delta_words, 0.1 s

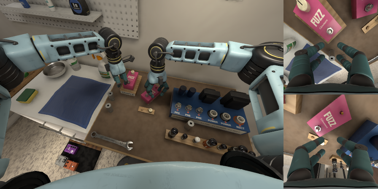R 73 448 318, 4 98 -20, 97 0 23, 30, tips 19 -23 130, 19 23 130, -19 23 130, -19 -23 131. L -115 428 379, 0 100 0, 47 0 -88, 31, tips 19 24 131, 19 -23 131, -19 -24 131, -19 24 131. Base. Camera 549, 0 83 56, 100 0 0

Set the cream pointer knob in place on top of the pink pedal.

R left 4 down 7 near 35 tipaway 5 ccw 22 tipleft 3 close 16t500504499i500493498m500493498r500507498 L right 0t500500500i500500500m500500500r500500500
